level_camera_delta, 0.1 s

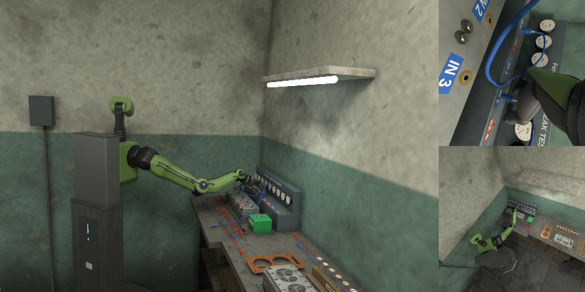R 325 586 1758, 77 51 -38, 41 6 91, 14, tips 17 26 106, 17 68 108, 6 43 74, -10 40 66. Base. Camera 1513, 1 16 99, 100 -5 0

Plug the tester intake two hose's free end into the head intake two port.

R487489506500500500499t500500500i500500500m500500500r500500500 B500500500
